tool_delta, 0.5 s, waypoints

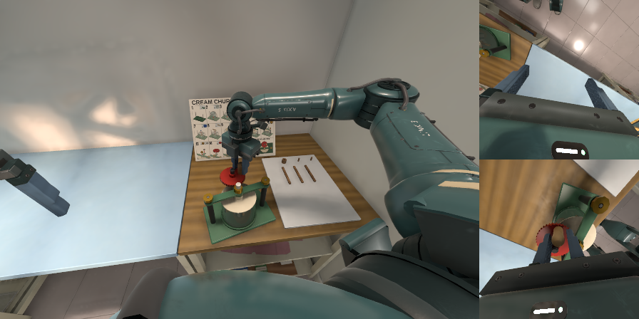R 2 370 382, 0 100 -1, 77 0 -63, 29. L -323 208 108, 0 100 0, -91 0 -42, 110. Base. Camera 1409, 0 66 75, 100 0 0

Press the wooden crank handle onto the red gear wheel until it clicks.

R482513461 L500500500 B500500500
